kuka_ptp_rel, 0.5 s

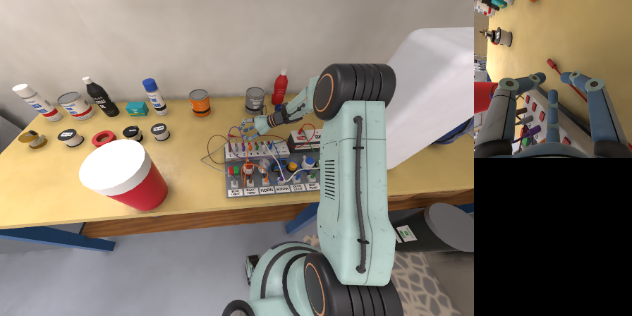R joints 7 45 92 -107 -54 -131, 609 121 58, 27 74 -61, -22 -57 -79, 28, tips 0 -22 147, 19 11 147, -19 11 147. Torso joints 317. Base. Head -5 55. Camera 40 204 639, 57 -5 -82, -9 -100 0

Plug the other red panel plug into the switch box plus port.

PTP_REL {A1 -3.67, A2 0.50, A3 -2.21, A4 -3.17, A5 4.51, A6 5.22}
GRIP(28.5)
